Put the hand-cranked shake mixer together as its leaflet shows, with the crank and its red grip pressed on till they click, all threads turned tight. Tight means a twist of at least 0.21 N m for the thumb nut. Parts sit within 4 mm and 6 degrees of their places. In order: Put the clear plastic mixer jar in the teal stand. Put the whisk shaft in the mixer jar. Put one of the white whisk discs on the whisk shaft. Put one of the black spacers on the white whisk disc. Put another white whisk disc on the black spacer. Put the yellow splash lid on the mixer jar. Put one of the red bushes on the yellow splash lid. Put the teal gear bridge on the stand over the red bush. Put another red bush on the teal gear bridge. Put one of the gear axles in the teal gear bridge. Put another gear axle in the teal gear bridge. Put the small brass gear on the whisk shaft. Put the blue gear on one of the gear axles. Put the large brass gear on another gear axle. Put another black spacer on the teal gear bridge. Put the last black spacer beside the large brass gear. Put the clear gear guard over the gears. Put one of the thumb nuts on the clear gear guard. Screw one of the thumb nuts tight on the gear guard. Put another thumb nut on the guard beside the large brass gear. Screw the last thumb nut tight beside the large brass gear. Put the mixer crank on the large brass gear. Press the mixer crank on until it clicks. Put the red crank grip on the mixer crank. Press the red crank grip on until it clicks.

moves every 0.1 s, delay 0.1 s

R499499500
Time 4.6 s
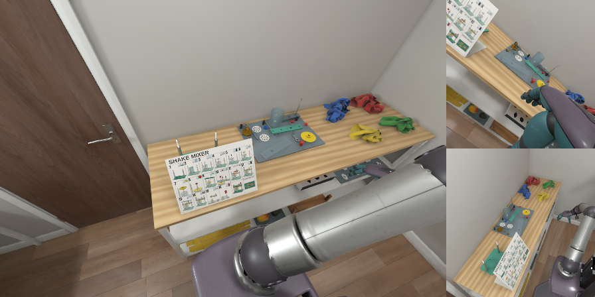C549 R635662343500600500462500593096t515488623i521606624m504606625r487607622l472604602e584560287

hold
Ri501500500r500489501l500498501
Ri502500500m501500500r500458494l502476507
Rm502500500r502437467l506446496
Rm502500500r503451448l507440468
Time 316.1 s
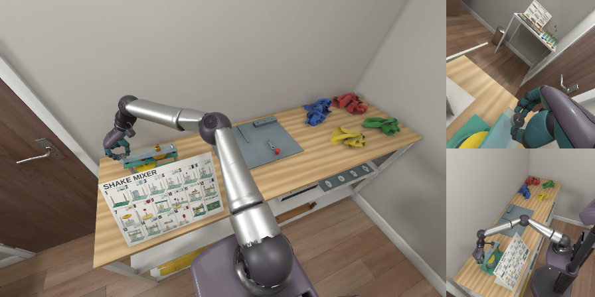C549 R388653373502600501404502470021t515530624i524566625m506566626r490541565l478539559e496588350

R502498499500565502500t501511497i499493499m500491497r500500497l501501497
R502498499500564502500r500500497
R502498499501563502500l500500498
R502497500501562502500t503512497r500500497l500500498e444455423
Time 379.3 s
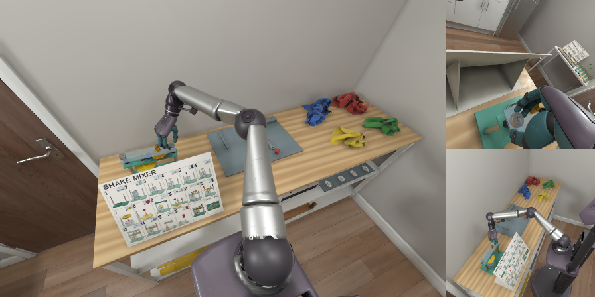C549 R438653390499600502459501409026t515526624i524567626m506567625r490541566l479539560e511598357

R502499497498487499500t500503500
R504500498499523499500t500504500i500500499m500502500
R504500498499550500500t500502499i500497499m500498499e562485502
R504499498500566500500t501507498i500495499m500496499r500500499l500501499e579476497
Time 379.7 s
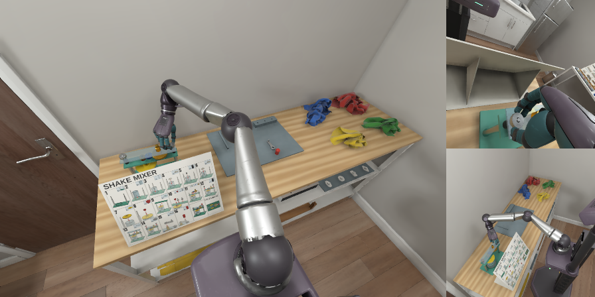C549 R438653389501600501455501411023t514529624i524567625m506568625r490541566l479539560e513597357

R503499498499574501500t502511497i499492498m500494498r500500497l501500497
R502498499500577502500t502513496i499492498m500492497l501500497
R502498499500578503500r500500497l501500497
R502497500500578503500t501512497m500493498r500500497l501500497
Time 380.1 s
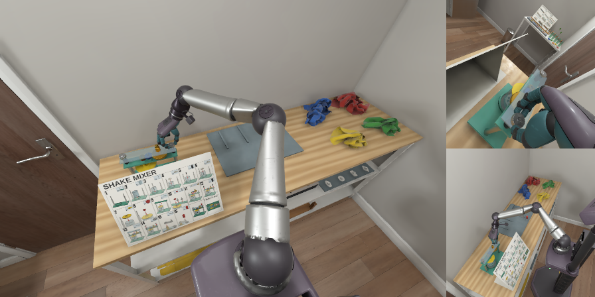C549 R438653389502600501404502471019t515531624i524565625m506567625r490540562l479539557e534584352

R501497500500574502500
R501497500500567502500r500500497l500500498
R501497500501561502500
R501497500502555502500t500511497i499494499m500494498r500501497l500500498
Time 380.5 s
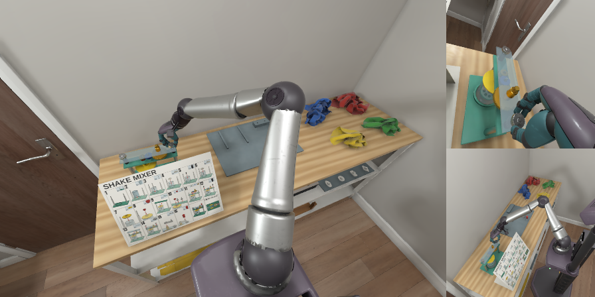C549 R437653389502600499410502544019t515530624i524564625m506566625r490540559l479539554e527559336

R502496500502552502500t500508498i499496499m500496499l500501498e418452436
R502496500502550501500t501510497m500495498e421468440
R502497500501550501500t501512497i499494499m499494498r499501499l500501499e426482446
R502497500501551501500t502513496i499494498l500501499
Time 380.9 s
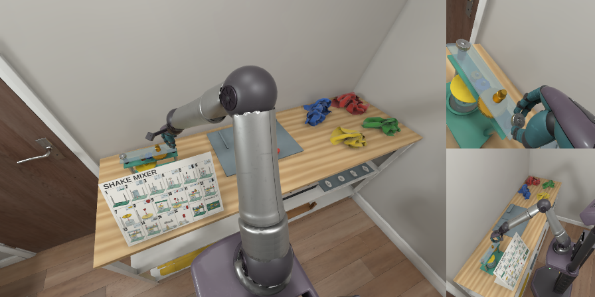C549 R438653389501600499447501585020t514531624i524564625m507567625r490541557l479540552e503546318

R502497500502552500500r499501499
R502498500502556500500m500493498r500501499l500501499e440509467
R501498500502563499500
R502498500502570499500t501509498m500494498
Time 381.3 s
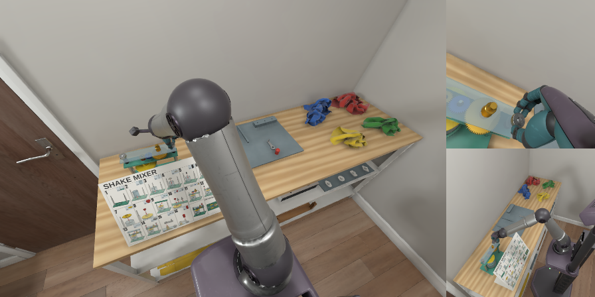C549 R438653389500600499503501600019t515531624i524564625m506566625r490542556l478541551e484547307

R501498500502575499500t500507498i499495499m500495498r500501500
R502499500501576499500t500509497
R502499500501577500500t500512497e458550525
R502499499500566500500t501514496
